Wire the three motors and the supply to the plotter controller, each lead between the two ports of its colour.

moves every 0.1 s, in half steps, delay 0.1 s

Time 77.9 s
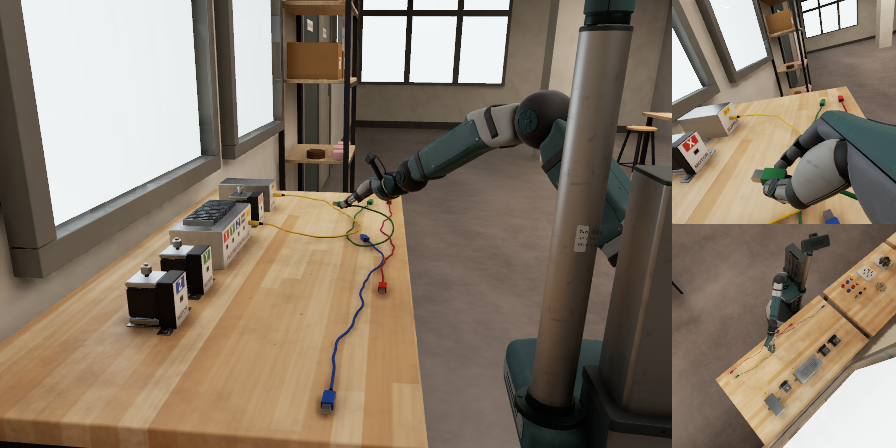C517 R507584575420557521525500597005t515533625i515561626m507545564e587520469

B434500503
B432500503
B431500503
B432500503
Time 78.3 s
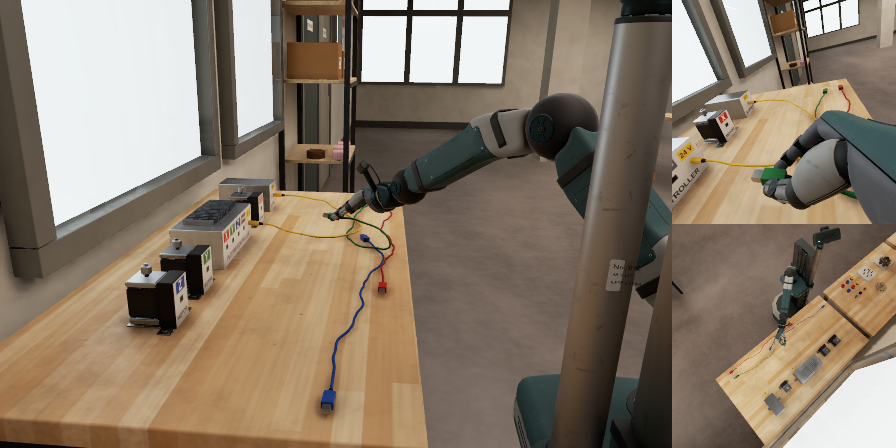C517 R501584546420557520524500597005t515533625i515561626m507545564e582520441

B435500503
B439500503
B444500503
B450500502
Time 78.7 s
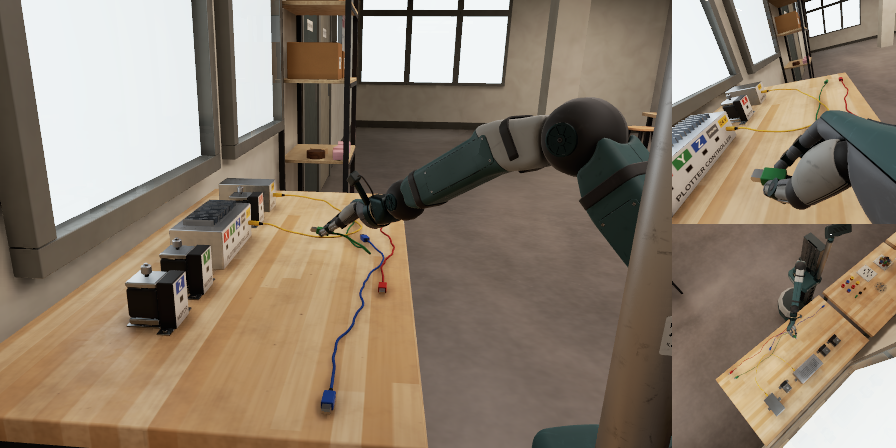C517 R495584517420557520524500597005t515533625i515561626m507545564e577520412

B458500502
B466500502
B476500501
B486500501
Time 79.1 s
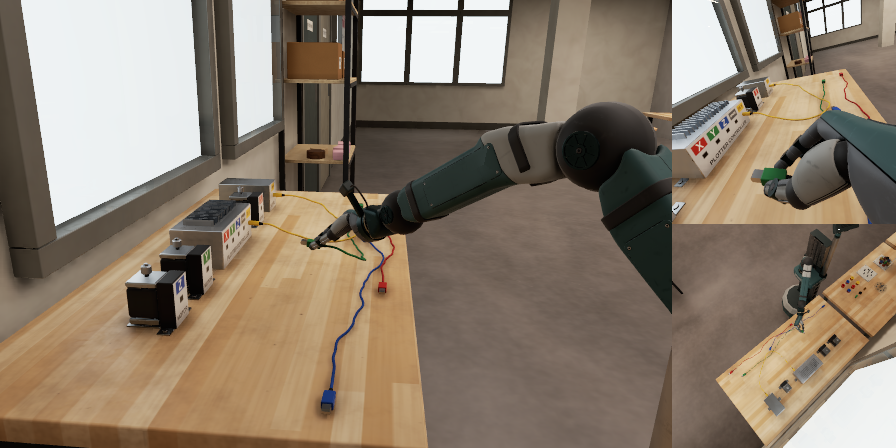C517 R491584498420557519523499597005t514533625i515561626m507545564e573520393

B495500502
B500500513
B501500531
R496500497 B500500548
